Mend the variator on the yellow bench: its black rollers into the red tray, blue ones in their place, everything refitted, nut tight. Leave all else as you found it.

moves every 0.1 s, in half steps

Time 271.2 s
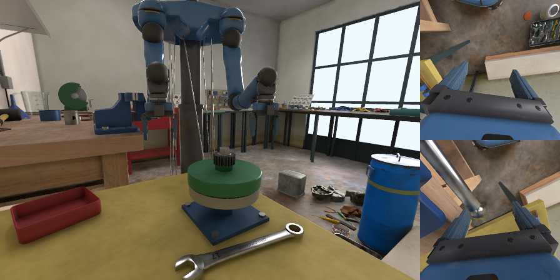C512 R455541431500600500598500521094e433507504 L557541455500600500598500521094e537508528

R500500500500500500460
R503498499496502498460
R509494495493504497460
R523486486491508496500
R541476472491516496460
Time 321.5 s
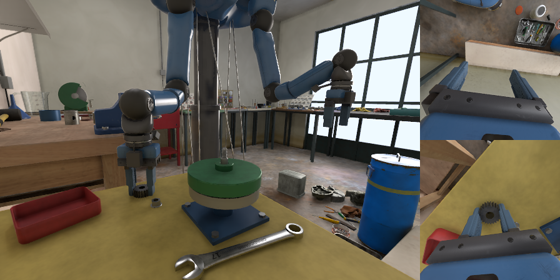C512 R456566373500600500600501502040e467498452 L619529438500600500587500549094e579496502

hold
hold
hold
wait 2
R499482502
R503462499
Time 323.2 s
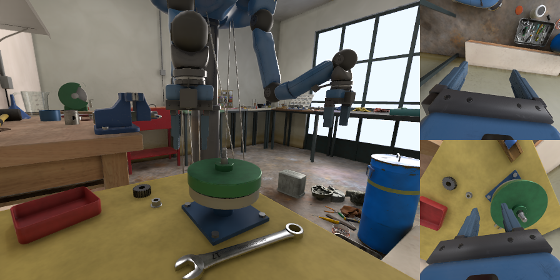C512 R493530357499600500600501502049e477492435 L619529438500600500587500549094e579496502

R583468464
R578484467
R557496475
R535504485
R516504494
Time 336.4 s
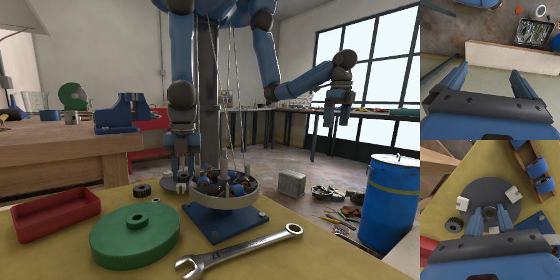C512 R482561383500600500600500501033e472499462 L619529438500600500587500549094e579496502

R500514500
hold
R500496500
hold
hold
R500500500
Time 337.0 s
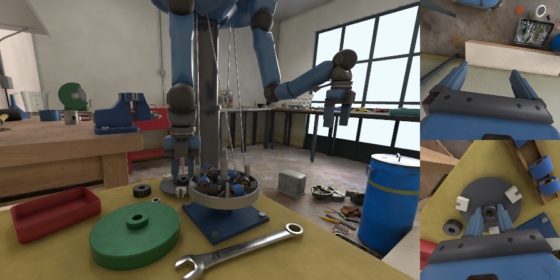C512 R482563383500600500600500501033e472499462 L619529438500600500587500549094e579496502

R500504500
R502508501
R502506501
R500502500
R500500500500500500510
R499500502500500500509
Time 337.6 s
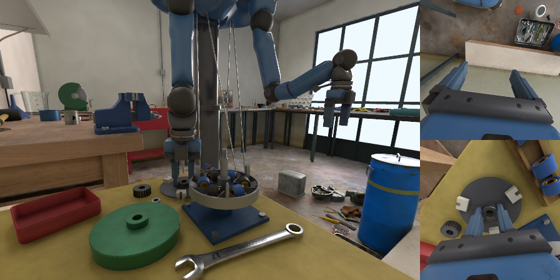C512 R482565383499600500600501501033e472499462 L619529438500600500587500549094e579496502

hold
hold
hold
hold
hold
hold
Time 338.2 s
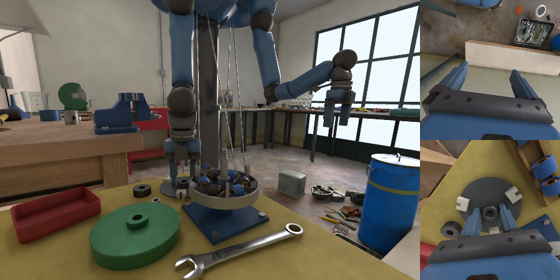C512 R482565383500600500600500501042e472499462 L619529438500600500587500549094e579496502

R500486500
R500470500500498500500
R504450495500492500500
R512434488500484500500
R522424475500478500500
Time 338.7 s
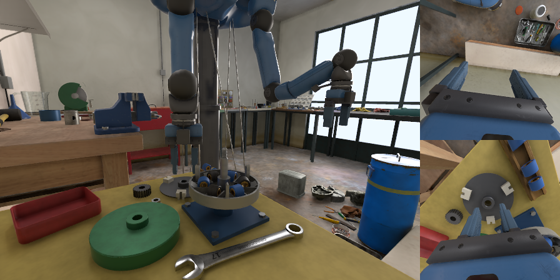C512 R484552381500600500600500510042e472499461 L619529438500600500587500549094e579496502

R533422464500476500483
R540422454500476500500
R543426451502474501500
R547434447502474501500
R551446444500476500500
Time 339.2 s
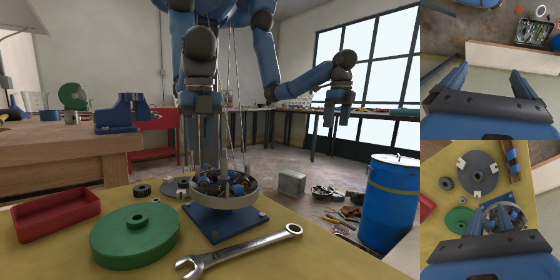C512 R496533368499600500594501533025e477495444 L619529438500600500587500549094e579496502

R547462447501478498500
R540480454501478498500
R522514475500480500500
R508544492498484499500
R499546502498488499500
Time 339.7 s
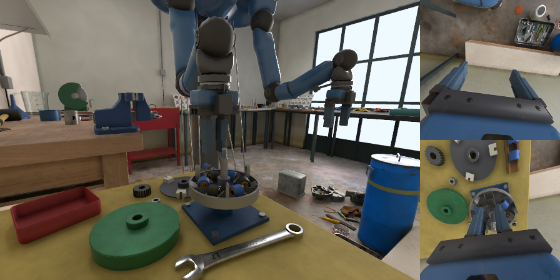C512 R503535360500600500587500550025e481491435 L620529438500600500587500549094e579496502

R499532502498492499500
R499516502
hold
hold
hold
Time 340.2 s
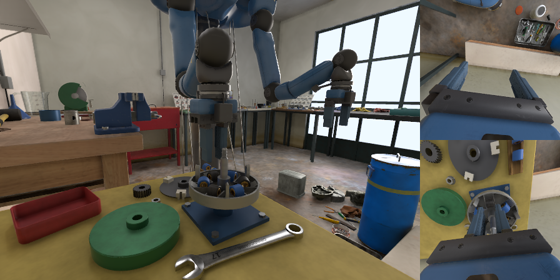C512 R503538360500600500585500552025e481491436 L619529438500600500587500549094e579496502

R500514500
R500528500
R499538502
R499540502
R500534500
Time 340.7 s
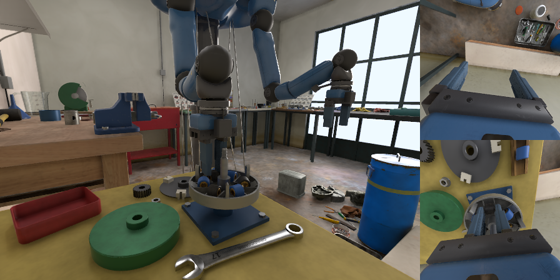C512 R503547360500600500585500552025e481492437 L619529438500600500587500549094e579496502

R500520500
R500508500
hold
hold
R500500500500500500475
hold
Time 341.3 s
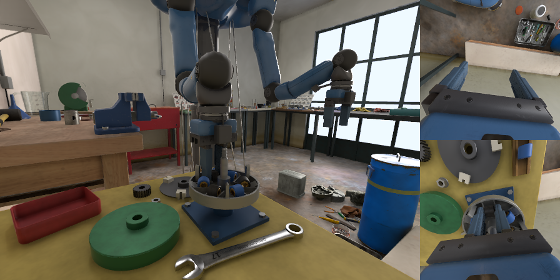C512 R503549360500600500585500552023e481492437 L619529438500600500587500549094e579496502

hold
R500498500
hold
hold
R500490500
R500478500
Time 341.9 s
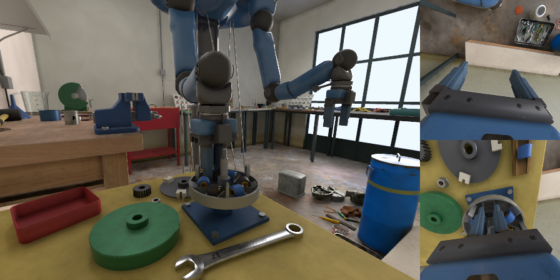C512 R503548360500600500585500552019e481492437 L619529438500600500587500549094e579496502

R500464500
R500456500
R499452502
R496452500502502501500
R475460493500512500500
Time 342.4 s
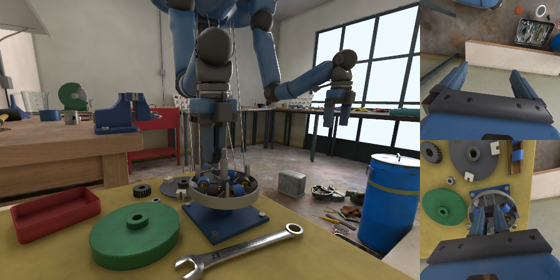C512 R502536360500600500586500552019e481491436 L619529438500600500587500549094e579496502

R449472486497522501500
R421488481497530501500
R404500475497534501500
R398512473497534501500
R400520474497534503500
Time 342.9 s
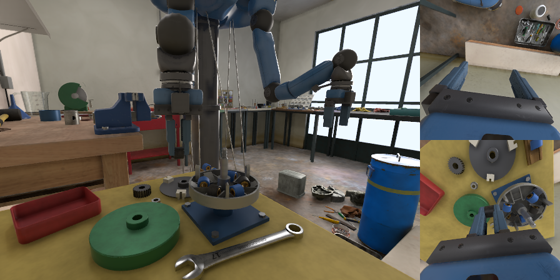C512 R481534354499600498596501526019e474491433 L619529438500600500587500549094e579496502

R402526475497534503500
R402528475495534502500
R402528475496534500500
R404530475496534500500
R403530473496534500500
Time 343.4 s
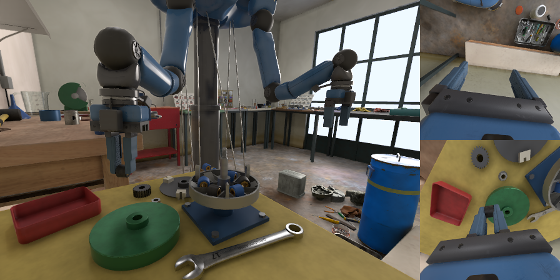C512 R454542347497600495600502493019e465488429 L620529438500600500587500549094e579496502

R402530475496534500500
R402528475495534502500
R404528475495534502500
R410526476496530500500
R422522479496528498500
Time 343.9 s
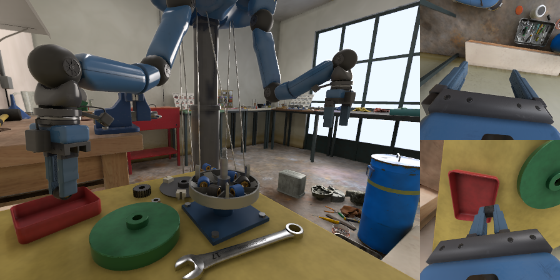C512 R427550340496600493593501463019e454481420 L619529438500600500587500549094e579496502

R442516483496520500500
R465510491497512501500
R485502495
hold
R502498501
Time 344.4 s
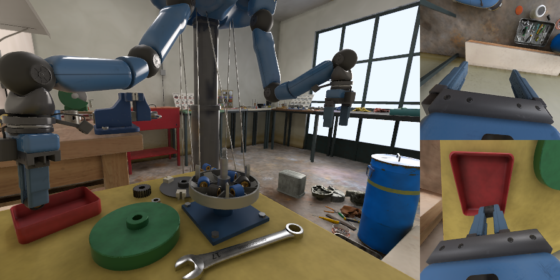C512 R418553337495600492588501453019e449476415 L619529438500600500587500549094e579496502

hold
hold
hold
R496512498
R496526498
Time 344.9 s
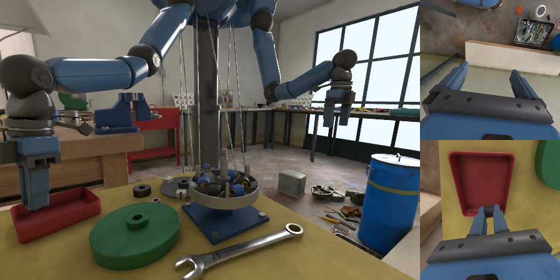C512 R418555337495600492588501453019e448475415 L619529438500600500587500549094e579496502

R498534499
R500538500
R498530499
R499518502
R499508502
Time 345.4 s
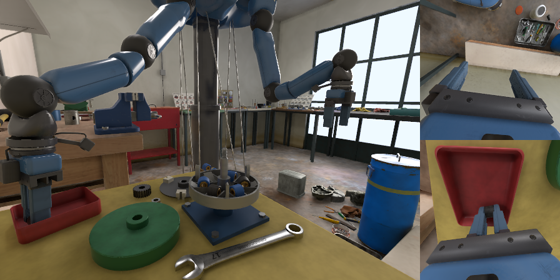C512 R418563337495600492588501453019e447470410 L619529438500600500587500549094e579496502

R500502500498500499510
R502498501498500499506
R500498500500500500500
hold
R500500500
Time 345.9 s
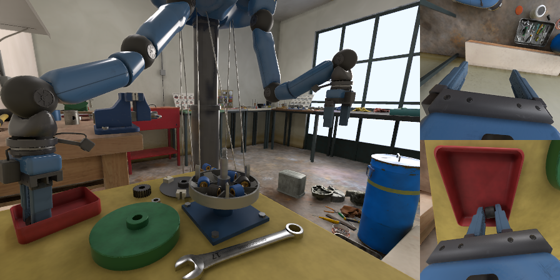C512 R418563337495599491588500453025e446470410 L619529438500600500587500549094e579496502

hold
hold
hold
hold
R500486500
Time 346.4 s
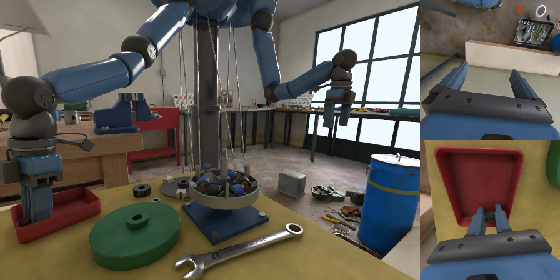C512 R418562337495599491588500453025e446470410 L619529438500600500587500549094e579496502

R504472502500502500500
R524468515500506500500
R550470531501510498500
R574478546502514496500
R590488553503516497505
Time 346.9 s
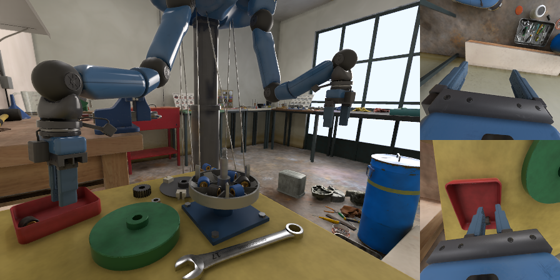C512 R430555344496600492584499445025e454483423 L619529438500600500587500549094e579496502

R597496558503516497500
R597498558502516496500
R598500556502516496500
R598500556503516497500
R597500558503516497500
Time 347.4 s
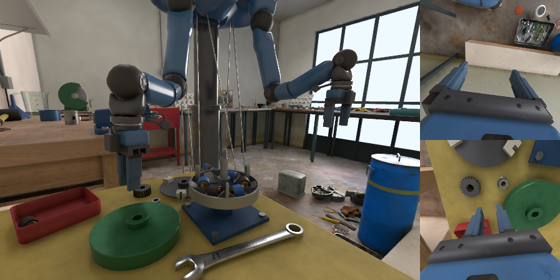C512 R454555358497600495575499434030e466494441 L619529438500600500587500549094e579496502

R597500558503516497500
R598500556503516497500
R596500555502516496500
R598500556502516496500
R595500557503516497500
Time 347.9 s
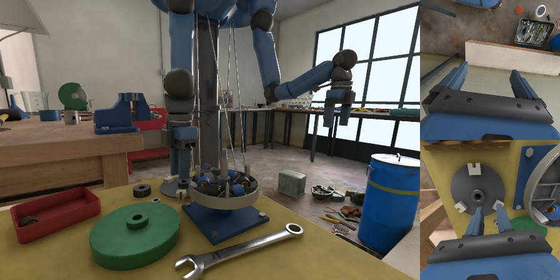C512 R481554374498600497564499423030e472498455 L619529438500600500587500549094e579496502

R595500557503516497500
R596500555503516497500
R590502553503516497500
R582502547503514499500
R559502535501510498500
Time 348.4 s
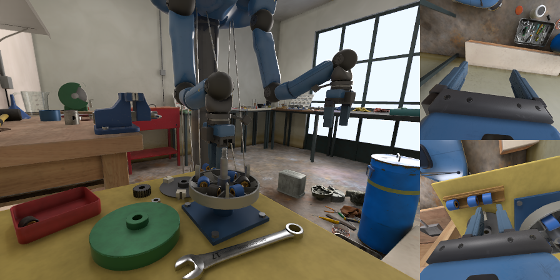C512 R508555390498600500551500414030e475499462 L619529438500600500587500549094e579496502

R537504521501506498500
R516504507
R504500500
hold
hold
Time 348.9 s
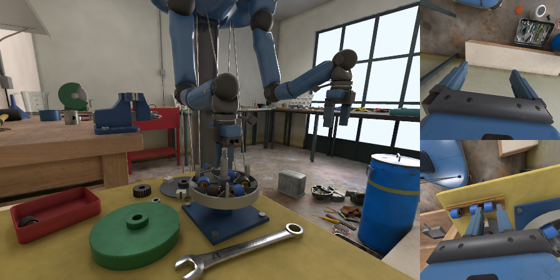C512 R511555391499600500550500413030e475499463 L619529438500600500587500549094e579496502

R495508502501498498500
R490516502
R490524502500498500500
R496526500
R500522500
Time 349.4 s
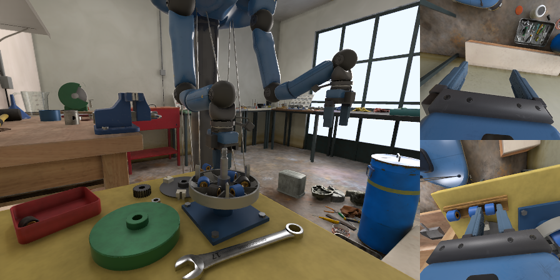C512 R509561392500600500551500414030e475500464 L619529438500600500587500549094e579496502

R500516500
hold
hold
R500500500500500500470
hold
hold
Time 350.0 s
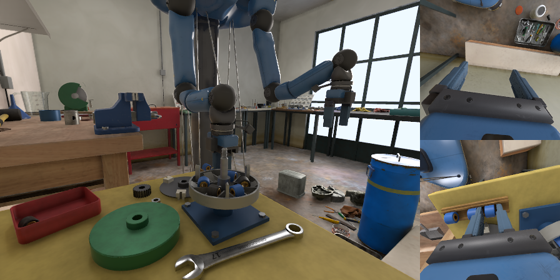C512 R509562392500600500551500414025e475499464 L619529438500600500587500549094e579496502

hold
hold
hold
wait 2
R500490500
R500480500500498500500
